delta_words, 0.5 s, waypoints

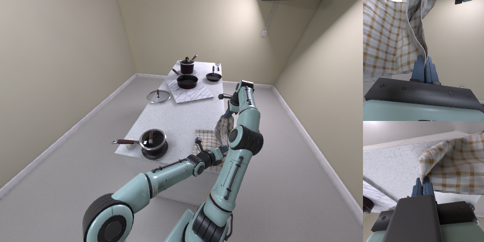R 296 517 589, -7 98 19, -17 18 -97, 7. L 219 532 348, 76 34 56, 53 -82 -23, 7. Camera 1623, 0 69 72, 100 0 0

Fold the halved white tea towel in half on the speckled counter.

R left 11 down 5 away 2 tipaway 0 open 1 L left 8 down 5 away 2 tipaway 0 close 1
